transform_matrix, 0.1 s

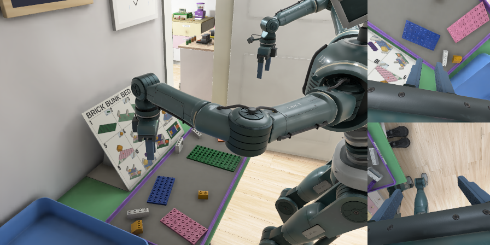R 380 -276 229, 0 0 -100, 0 -100 0, 110. L 491 450 185, 0 0 -100, -49 87 0, 26. Base. Camera 54 998 675, 45 -75 -49, -86 -51 -1
right matrix: 1.000 0.001 0.000 0.380 0.001 -1.000 0.001 -0.276 0.000 -0.001 -1.000 0.229; gripper: 0.110
left matrix: -0.872 -0.489 -0.003 0.491 -0.489 0.872 0.001 0.450 0.002 0.002 -1.000 0.185; gripper: 0.026
base: 0.000 0.000 0.000

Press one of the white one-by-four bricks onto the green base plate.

right matrix: 1.000 0.001 0.000 0.380 0.001 -1.000 0.000 -0.276 0.000 0.000 -1.000 0.229
left matrix: -0.821 -0.571 -0.003 0.492 -0.571 0.821 0.001 0.493 0.002 0.002 -1.000 0.153
